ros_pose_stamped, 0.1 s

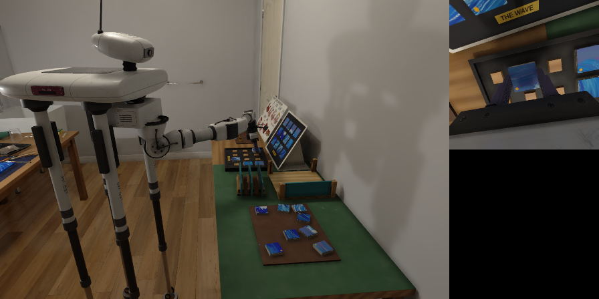R 603 613 63, 21 5 -98, 24 -97 0, 49. Base. Camera 781 -1004 725, -21 90 -38, 97 22 -2
pose: {position: {x: 0.6035, y: 0.6134, z: 0.0631}, orientation: {x: -0.987, y: -0.119, z: -0.106, w: 0.014}}
gripper: {position: 0.0492}
base: {forward: 0.0000, left: 0.0000, turn_left: 0.000}

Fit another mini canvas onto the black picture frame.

pose: {position: {x: 0.6051, y: 0.6122, z: 0.0541}, orientation: {x: -0.987, y: -0.120, z: -0.106, w: 0.014}}
gripper: {position: 0.0393}
base: {forward: 0.0001, left: 0.0000, turn_left: 0.000}
